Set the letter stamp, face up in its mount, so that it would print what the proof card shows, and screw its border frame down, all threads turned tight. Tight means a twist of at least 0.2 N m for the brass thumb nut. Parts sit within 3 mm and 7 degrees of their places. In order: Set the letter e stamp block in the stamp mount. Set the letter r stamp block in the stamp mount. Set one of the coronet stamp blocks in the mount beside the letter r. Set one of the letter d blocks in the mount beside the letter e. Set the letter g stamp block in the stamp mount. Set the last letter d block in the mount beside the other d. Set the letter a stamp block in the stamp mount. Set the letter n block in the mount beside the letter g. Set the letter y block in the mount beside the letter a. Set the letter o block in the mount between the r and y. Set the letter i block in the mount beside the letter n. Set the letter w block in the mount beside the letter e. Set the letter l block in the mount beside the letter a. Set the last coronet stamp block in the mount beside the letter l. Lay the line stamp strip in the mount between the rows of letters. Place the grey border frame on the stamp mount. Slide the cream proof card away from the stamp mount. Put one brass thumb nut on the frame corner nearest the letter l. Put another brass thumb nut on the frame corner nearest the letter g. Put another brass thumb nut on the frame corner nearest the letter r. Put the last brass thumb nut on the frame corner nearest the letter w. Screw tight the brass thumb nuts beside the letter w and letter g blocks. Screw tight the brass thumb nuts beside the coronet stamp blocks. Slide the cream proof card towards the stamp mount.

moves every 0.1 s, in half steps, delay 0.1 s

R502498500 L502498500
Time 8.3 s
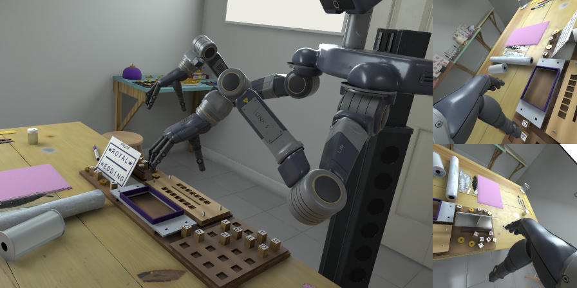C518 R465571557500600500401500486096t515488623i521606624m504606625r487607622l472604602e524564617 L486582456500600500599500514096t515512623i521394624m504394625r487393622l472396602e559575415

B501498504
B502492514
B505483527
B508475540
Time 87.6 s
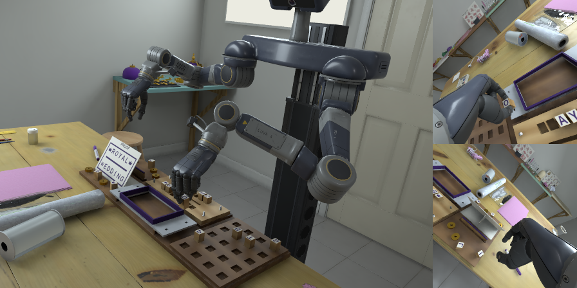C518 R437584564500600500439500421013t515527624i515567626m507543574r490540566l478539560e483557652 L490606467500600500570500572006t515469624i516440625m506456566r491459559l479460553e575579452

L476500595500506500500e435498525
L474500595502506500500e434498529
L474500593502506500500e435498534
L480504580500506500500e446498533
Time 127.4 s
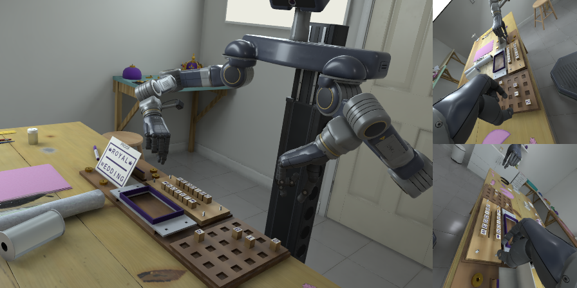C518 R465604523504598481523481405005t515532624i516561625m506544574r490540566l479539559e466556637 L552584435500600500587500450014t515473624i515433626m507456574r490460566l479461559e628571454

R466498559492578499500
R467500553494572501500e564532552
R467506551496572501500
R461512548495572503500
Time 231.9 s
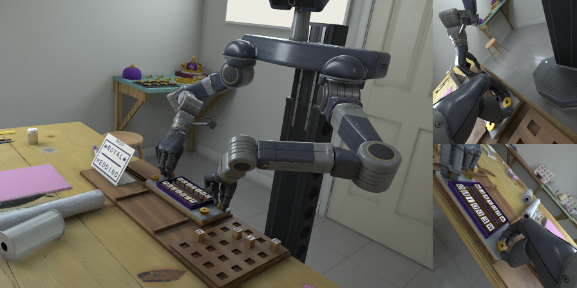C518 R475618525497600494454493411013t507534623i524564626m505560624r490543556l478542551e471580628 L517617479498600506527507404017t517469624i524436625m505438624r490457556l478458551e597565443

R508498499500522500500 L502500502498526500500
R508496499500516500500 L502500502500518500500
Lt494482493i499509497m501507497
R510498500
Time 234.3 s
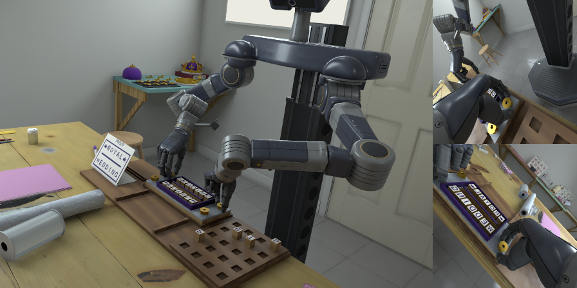C518 R477618525498600495460494408028t515525624i524569625m506569625r490540566l479540559e470577628 L517617479498600505531506405025t516473624i524434625m507432625r490457556l478458551e598565443

R500498502500426500500i500499500m500498500 L504500501500424500500t499499500m500500501r500502504l500502504
R498498500498448500500t500508501i500491501m500499500 L502500502500446500500t499496500i500503500m500509500r500503511l501503509
R498498500498478500500t500503500i499499500m500498499 L500500502500478502500m500505500r500502510
Rt501512497i499495498m500493498r500501498l500501498 L500502500t500496500i499504500m500501499
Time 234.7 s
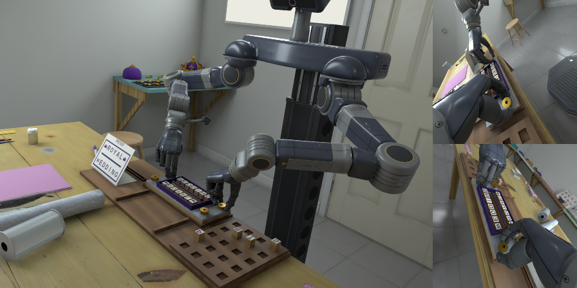C518 R476617525500600494497494400022t515529624i524565626m506567625r490540566l479539560e464561631 L517617479496600505564506424021t515471624i524436625m507435626r490460565l479461559e610566444

R500500500t502521492i498491496m499487495r500500497l501500497 Lt500499500i499499500m499503499
Rt502525491i499487496m499485495l501501497 Lt501488497i499504499m499508497r500500499l500500499
Ri499489497r500500497l501501497 Lt502479493i498509497m499513496r500500497l500500497
Rr500500497 Lt502474490i498513496m499515494l501500497
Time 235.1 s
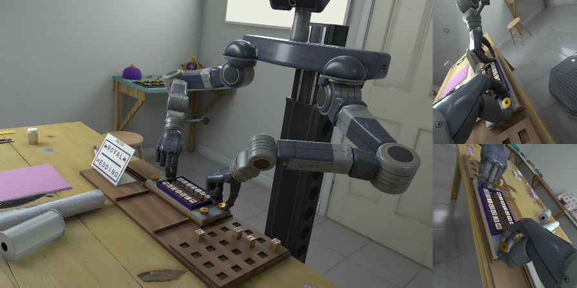C518 R477617525500600494496494400016t516532624i524562624m506565625r490540563l479540557e464561631 L517617479496600505564506424018t516469624i524437625m506435626r490460565l479461559e610566445

Ri498492497l500500498 Lr500500497
Rr500500497l500500498 Lm499516494r500500497l501499497
hold
Ri499491497r500501497l500501498 Lt501476491r500500497
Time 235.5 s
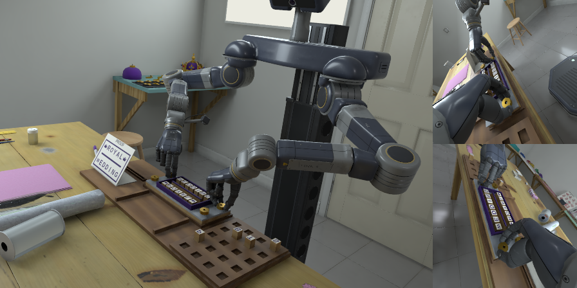C518 R477617525500600494496494400016t516532624i523562624m506565625r490540559l479540553e464561631 L517617479496600505564506423017t516468624i523438625m505436626r490460560l479460555e610566445

Lr500500497l500500498
R500500502500506500500t501523491r500501498l500501498 L500500500500506500500
R500500500500518500500 L500500500500516500500t500476490r500499497l500500498
R502500500500524500500 L502500500500524500500
R502498502500524500500m500486494r499501499l500501499 L500500500500526498500e473494493
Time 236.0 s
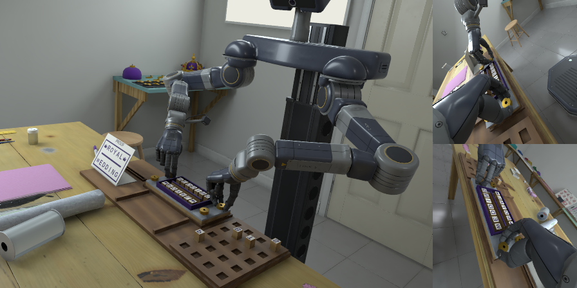C518 R477617525499600494486494401016t515532624i524561624m506565625r490541557l478541552e466566631 L517617479496600505556507417016t517468624i523438625m505436626r491459557l479460552e607566444

R500498502500526500500 L500500500498526498500t498477491m501515493r499499499l500499499
R500500500500526502500 L502500500498524500500
R500498502500526502500 L502500500500524500500
R500498502500526500500 L504500503500526500500t497477491i498513496r500498499l500499499
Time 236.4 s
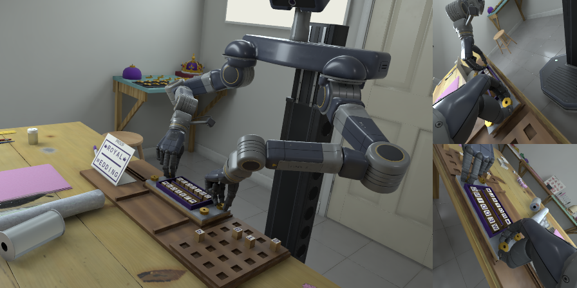C518 R477617525498600494470494405016t513532623i524561624m507566625r490542556l478542551e469574630 L517617479497600505542506409017t518468624i523436625m506437626r490459556l479459552e601566443

R498500502500526500500t505522492i498493498m498483493r500501500 L504500503500526500500
R498498502500524500500 L504500501500526498500e470490495
R498498502502518502500 L504500501500518498500t495477491m500514494
hold
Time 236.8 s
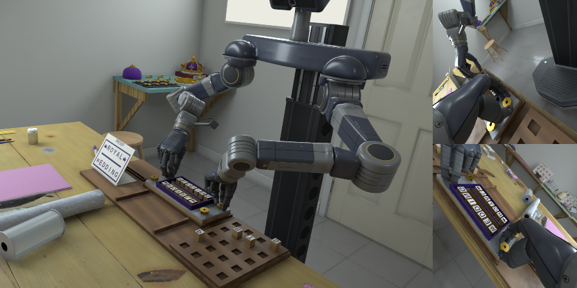C518 R477617525497600494453494412016t513532623i524560624m507567625r490543556l478542551e471580627 L517617479498600506524507403017t518468624i523436625m506437626r490457556l478458551e596564442

L504500501498504500500
Rt507522492
R497500504500502500500
R497500504500508500500 L506500501500508500500
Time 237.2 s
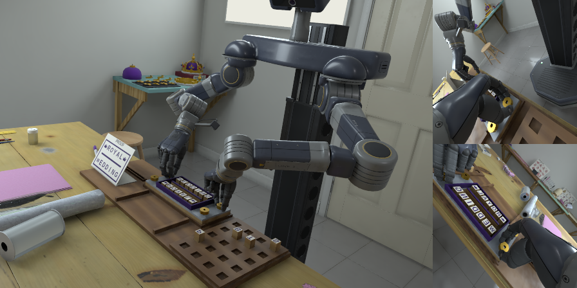C518 R477617525497600494452494413016t514532623i524560624m506567625r490543556l478542551e471580626 L517617479498600506523506403017t517468624i523436625m506437626r490457556l478458551e596564442

R499500504500516500500 L504500501500516500500t494477491i499514495m500513494
R499500504500522500500e503518480 L504500501500522498500
R499500504502524500500 L504500501498524498500
R499500504502524500500 L504500501498526500500
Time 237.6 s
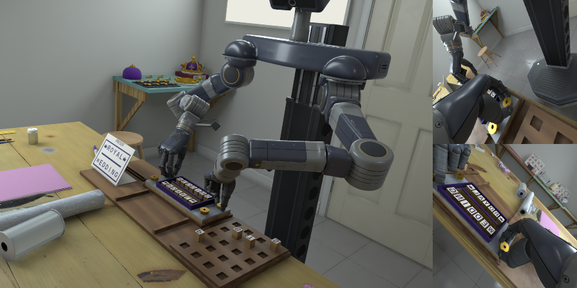C518 R477617525497600494442494419016t514533623i524560624m506567625r490543556l478542551e472584623 L517617479499600506511506401017t516468624i524436625m506437626r490457556l478458551e591564442

R499500504500524502500 L506500501500526500500
R497500504500526502500 L504500501500524500500
R497500506502526500500t505523492i498492498m499480492 L504500501500524500500e472488499
R497500506502518500500t500520492m499480491 L504500501498518498500
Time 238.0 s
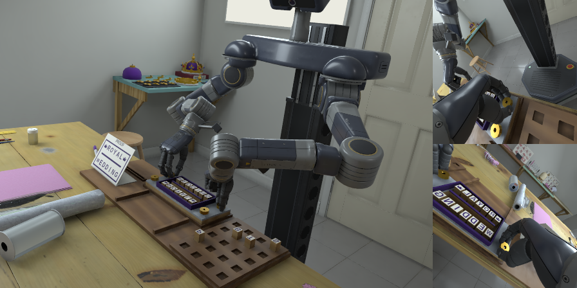C518 R477617524496600495429493430013t519535623i523559624m507567625r490543556l478542551e474590617 L516617479500600506494506400016t516468624i525437625m505436626r490457556l478458551e586563442

hold
R496500510t495515494i499494498m498478490
Lt494478491
Rt493514495
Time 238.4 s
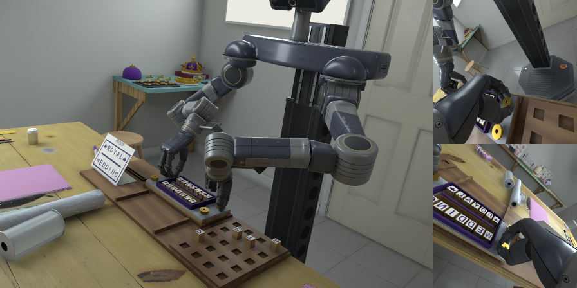C518 R477617524496600495425493434006t522540622i522556624m506565625r490543556l478542551e474591616 L516617479501600506489506401016t516468624i525437625m505436626r490457556l478458551e584562442

L506500501500510500500
Rt492515494i500496498 L506500501500518500500
L504500501498522500500
Rt492515493i500499499 L500498500498522500500i497509497m500518493
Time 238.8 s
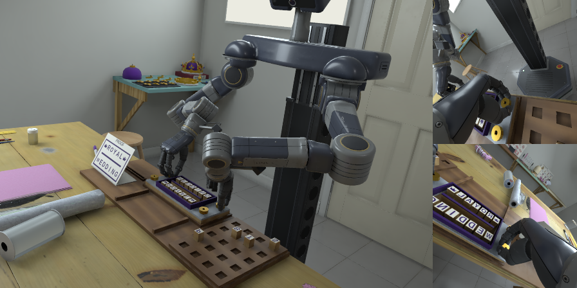C518 R477617524496600495425493434004t521539623i523553622m506565626r490543556l478542551e474591616 L517617479501600506477506403015t513467623i524441624m506433626r490457556l478458551e582562443

L498498500498522500500
L500498500498522500500i498507498m500520492
Rt492513494i499496499 L498498502500516500500t500479492m499521491
hold
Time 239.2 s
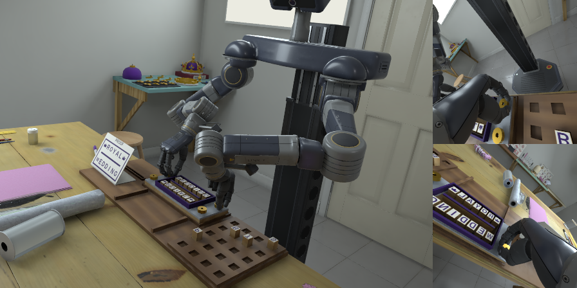C518 R477617524495600495425493434004t519539622i522553622m506564626r490543556l478542551e474591616 L517617479502600506465506407011t511466623i522446622m507433627r490457556l478458551e577561443

Li500501500m498522491
Rt492515494i500497499m500479490
Rt495513495m500481491 Lt501482493i500500499m498520491
R499498506t497506498i500499500m499491497 Lt500492498i500500499m500510497
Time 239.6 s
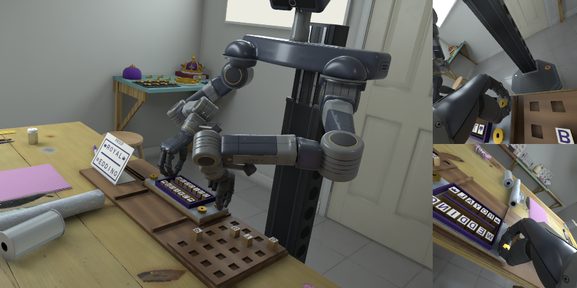C518 R477617524495600495425493434003t518539623i522551622m508564625r490543556l478542551e474591616 L517617479502600506464507407011t512465623i522446622m506433627r490457556l478458551e577561443

R499494506t500500499i500501500m498500500 Lt500501500i500499500m501500500
R501492506t500499500i500502500m498502500 Lt500502500i500498501m501498500
R501488506t500497500i500504500m499503499 Lt499503500i500497501m500497500
R501488504t499496500i500505500m499504499 Lt499503499i500496500m500497499
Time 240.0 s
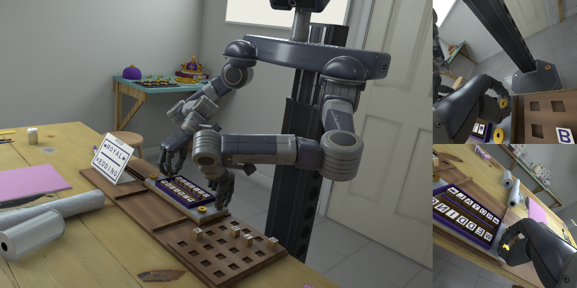C518 R477615525495600496425494435007t519537622i522553622m506566626r490543556l478542551e473591616 L517617479502600506464506407016t512468623i523445623m507430627r490457556l478458551e577561443

R502490500t498492501i500509502m500504500r500498502l500499501 Lt499503500i500496500m500497499
R502494500t498492501i501510502m500501500r500499504l501498504 Li500496500
Rt498493501i501509502m501499500l501497505 Lm500499500
Rt498495501i501506502r500499506l500499504
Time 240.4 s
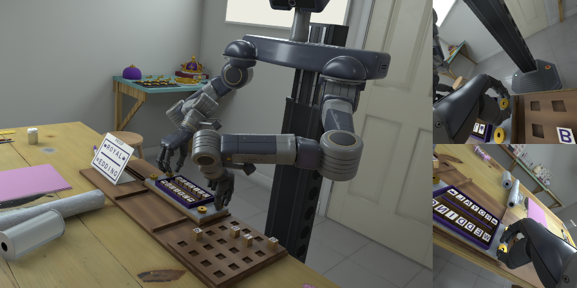C518 R476614525495600496425494434022t517529623i523564624m506569625r490541560l478540554e473590615 L517617479502600506464506407023t511471623i523440623m507427627r490457556l478458551e577561443

Ri501504501l500500502
Rr500499505l500500502 Li500501500
Rr500500502
Rr500500502l501500502
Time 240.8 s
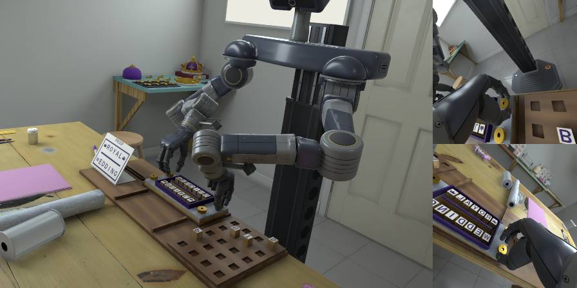C518 R477614525495600496425494434027t516526624i524568625m506568625r490540565l478540558e473590615 L517617479502600506465506407023t511471623i523440623m507427627r490457556l478458551e577561443

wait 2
Rl500499501
hold
R504498501 L504500501
hold
Lt501501500i500498501m500501500r500501502l500501501
L502498500t502502501i501495502m499503500r500502504l500501504
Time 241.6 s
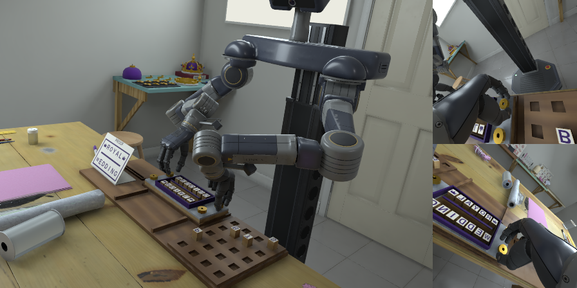C518 R477614525495600496425494434027t515526624i524568625m506568625r490540566l478539559e473590615 L517617479502600506465506407023t511471623i523440623m507427627r490457556l478459551e577561443

Lt503503501i501494502m499503499r500503505l501502506
R499500504500494500500 Li501495501m499503499r500501506
R494502509500470500500e495466550 Li500496501l500500502
R492506513500444500500e492438582 Lt501501500r500500504l500500502
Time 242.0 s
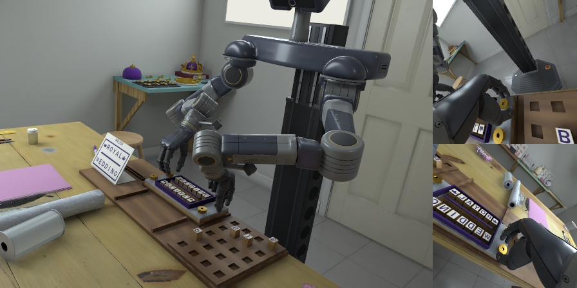C518 R476614526496600496432494427027t515526624i524568625m506568625r490540566l478539559e472587619 L517617479502600506465506407027t514474624i524433625m506430626r490459563l479460557e577561443

R494512511502422500500e485412587 Lr500500502
R497512506500412500500 Lm500502499r500500502l501501502
R500508502498422500500 Lm500501499r500500501
R498504500498442500500t500505500i500495500m500495500
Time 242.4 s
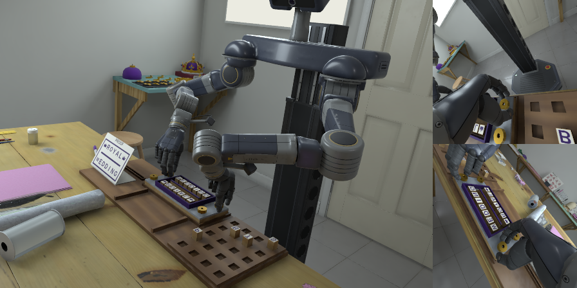C518 R475617527498600495483495402027t515526624i524568625m506568625r490540566l478539559e467567633 L517617479502600506465506407028t515474624i523432625m506431625r490459565l479461559e577561443

R498502500498470500500t500507500i500493500m500499500
R500500500t500506499i499498500m500497499r500500499
Rt501513496i499497498m500494497r500500497l501501498
Rt502521492i498492497m499489496
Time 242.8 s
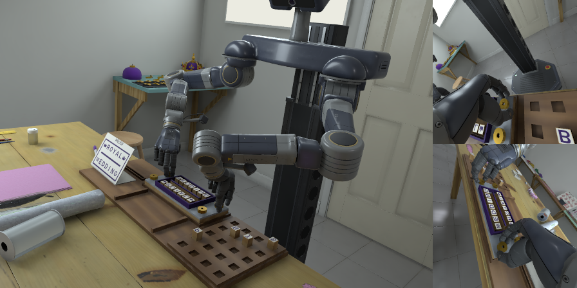C518 R475617527499600494497494400020t515531624i523565625m506566625r490540565l478539559e466562633 L517617479502600506465506407028t515474624i523432625m506431625r490460565l479461559e577561443

Ri499491497r500500497l501501497 Lm500502500
Rt502521493i499489497m499488496r500500497
Rl501500498
Rr500500497l500500498
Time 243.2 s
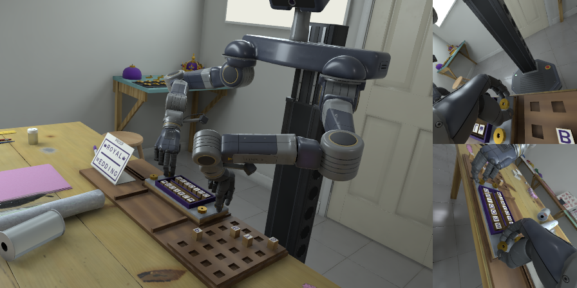C518 R475617527499600494496494400017t516532624i524564625m505564625r490540561l479540555e466562633 L517617479502600506465506407028t515474624i523432625m506431626r490460565l479461559e577561443

Rt501521492l500500498
R502498500500502500500
R502498500500512500500r500501497l500501498
R502498500500522500500
R502498500500524500500
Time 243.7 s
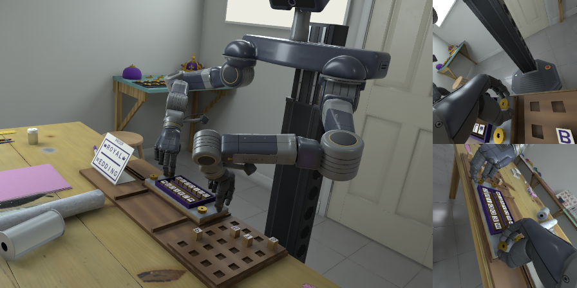C518 R475617527499600494490494401017t515532624i524564625m505564625r490541558l478541553e467565634 L517617479502600506465506407028t515474624i523432625m506431626r490460565l479461559e577561443

R502498500500524500500r500501499l500501498
R502498500500526500500
R500498500500526500500t504518494i498492498m500490496r500501499
R500498500500524502500t506520493i498491497m500488495r500501499
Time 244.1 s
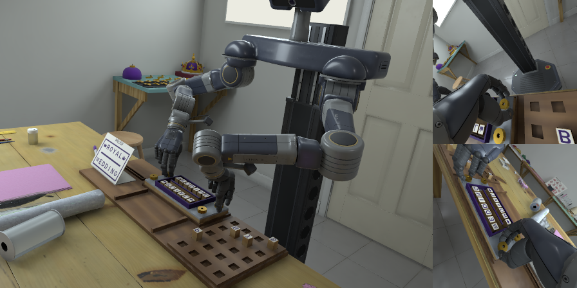C518 R475617527499600494472494404017t512532623i524563625m505565625r490542557l478542551e470573632 L517617479502600506465506407028t515474624i523432625m506431626r490460565l479461559e577561443

R502498500500524502500t507521493
R502498500500526500500i498491497r499501499 Lm501502499
R502498500500524500500
Rt509521492
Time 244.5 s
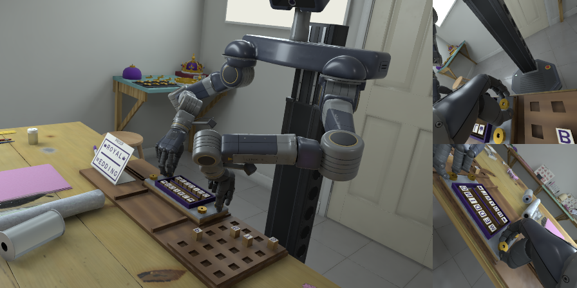C518 R475617527497600494455494411017t510532623i524562624m506565625r490543556l478542551e473580629 L517617479502600506465506407028t515474624i523432625m507431625r490460565l479461559e577561443

hold
R500498502t512522492 Lm499502500
hold
R500498502500506500500
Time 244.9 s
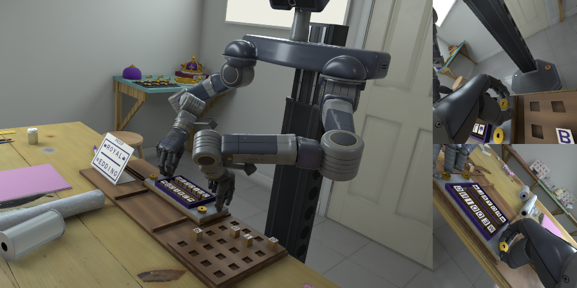C518 R475617527497600494453494412017t510532623i524562624m506565625r490543556l478542551e473580629 L517617479502600506465506407028t515474624i523432625m507431625r490460565l479461559e577561443

R500498502500514500500
R502498502500520500500e501518482
R502498502500524500500t513522492i497491497
R502498500500524500500
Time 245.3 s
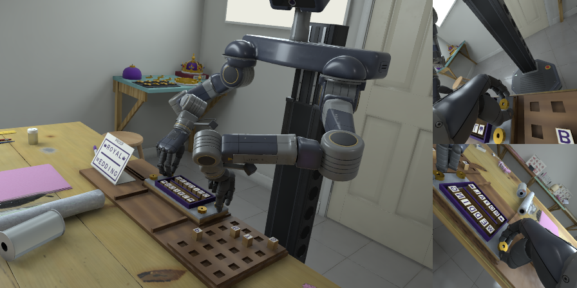C518 R475617527497600495444494418017t511532623i524563625m506565625r490543556l478542551e473584626 L517617479502600506465506407028t515474624i523432625m506431626r490460565l479461559e577561443

R502498500500524500500
R499500504500526502500t503519493m500485494 Lm500503499
R497500506502526502500t495512495i499491497m500484493
R499500508502522500500t492509497m500486495
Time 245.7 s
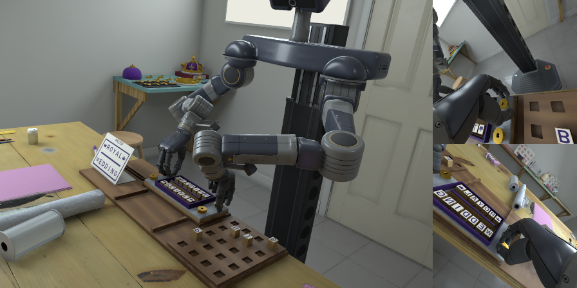C518 R476617526496600494430493429000t526547618i522559624m505565625r490543556l478542551e475590620 L517617479502600506465506407028t515474624i523432625m506430626r490460565l479461559e577561443

hold
R498502510502504500500i499493498m500486495 Lm500504498
R498502510t492508497i499492498m500485494
Rm500484494
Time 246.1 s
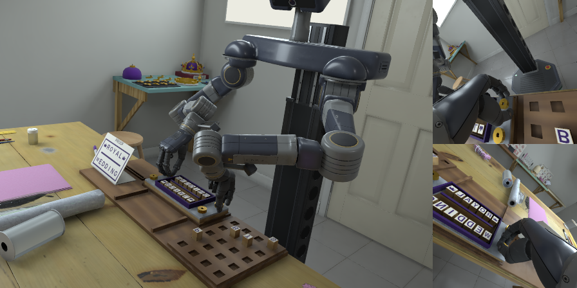C518 R476617526495600495425493434000t526548619i523558624m506565626r490543556l478542551e475591618 L517617479502600506465506407028t515474624i523432625m506431625r490460565l479461559e577561443

Rt495507498m500485494
R498498510t493498501i499498499m500490496r500499502l501499502
R498494510t491485504i500506501m500499498r500498506l501498505 Lm500505499
R499490508t490478505i500510501m499504499r500498509l501497506
R501488508t489477504l501498507
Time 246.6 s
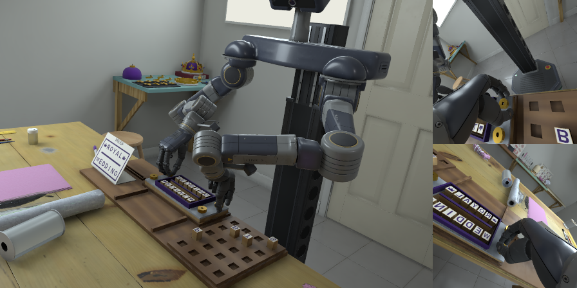C518 R475616526496600495425493435006t526542621i523562625m507564625r490541561l479540555e475591618 L517617479502600506464506407028t515474624i523432625m506430625r490460565l479461559e577561443

R501490508t487477504r500500504
R502492502t492488501i500502500r500500502l500500502
Rt498499500
Rt501504500
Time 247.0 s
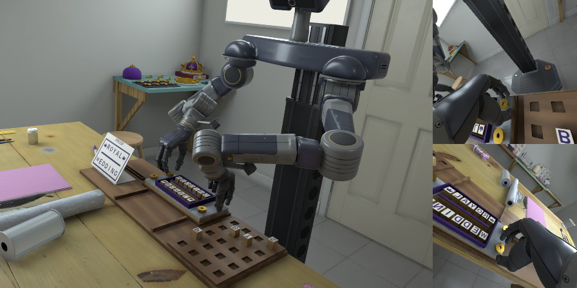C518 R475614527495600496425494434032t513521624i523568625m506568625r490540566l479539559e474591617 L517617479502600506464506407028t515474624i523432625m507431625r490460565l479461559e577561443

hold
hold
hold
R502502502500476500500
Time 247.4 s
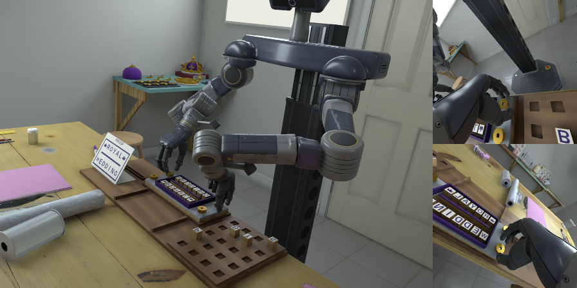C518 R475614527495600496425494434028t515525624i523568625m506568625r490540566l479539559e474591617 L517617479502600506464506407028t515474624i523432625m507431625r490460565l479461559e577561443

R501506504500448500500e491448565
R501510504500424500500
R502512502500410500500
R500510502500418500500
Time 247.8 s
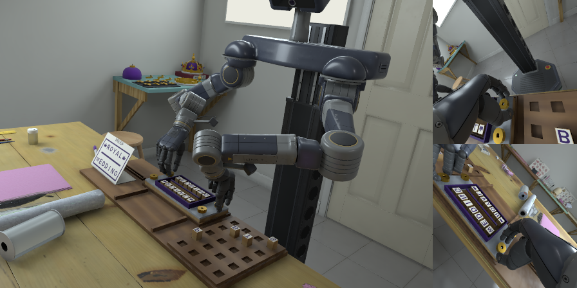C518 R476616527498600495468495406028t515525624i523568625m506568625r490540566l479539559e471575631 L517617479502600506465506407028t515474624i523432625m507431625r490460565l479461559e577561443

R498506502498438500500t500504500i500497500m500496500
R500502500498464500500t500508500i500492500m500492500
R500500500t501507499i500498500m500497499
Rt502513496i499495498m500494497r500500497l501501498 Lm499505498
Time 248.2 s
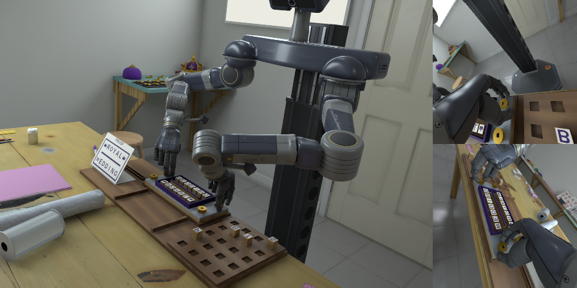C518 R475617527499600494497494400020t515529625i524565625m506565625r490540566l479539559e466564634 L517617479502600506464506407028t515474624i523432625m507431625r490460565l479461559e577561443

Rt502521492i499492497m500491495
Rt502521493i499490497m500490496l501501497
Rt502521493i499489497m500489496r500500497
Rt501520493l500500498
Ri498490497r500500497l500500498 Lm500505499
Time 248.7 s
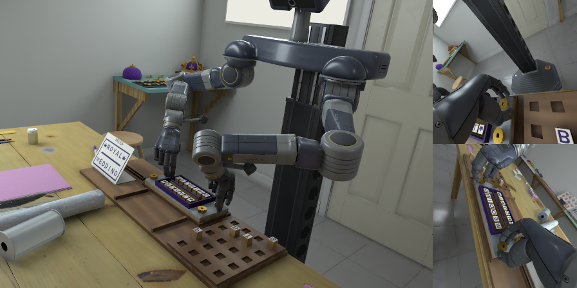C518 R475617527499600494497494400018t516531624i524563625m506565625r490540562l479540556e467564634 L517617479502600506464506407028t515474624i523432625m506431625r490460565l479461559e577561443

Rr500501497l500500498
R502498500500502500500
R502498500500510500500r500501497l500501498
R502500500500520500500 Lm501505498
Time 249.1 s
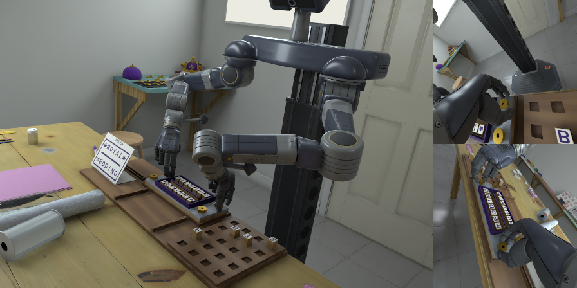C518 R475617527499600494493494400018t515531624i524563625m506565625r490541558l479540553e467565634 L517617479502600506464506407028t515474624i523432625m506431626r490460565l479461559e577561443

R502498500500524500500
R502498500500524500500r500501498l500501498
R502498500500526500500
R502498500500526500500
